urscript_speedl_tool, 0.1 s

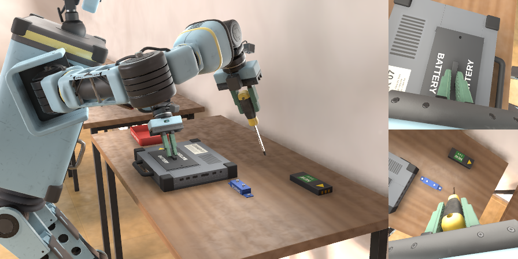R 132 301 1226, 31 93 19, 88 -20 -43, 33. L -101 521 1526, 19 87 -46, -93 1 -38, 11. Base. Camera 584, -1 28 96, 100 5 0

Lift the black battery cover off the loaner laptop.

speedl(in_tool([0.000, 0.000, 0.000, 0.00, 0.00, 0.00]), a=5) # right
rq_move(255) # right
speedl(in_tool([0.028, -0.131, -0.045, 0.00, 0.00, 0.00]), a=5) # left
rq_move(255) # left
set_base([0.000, 0.000, 0.00])
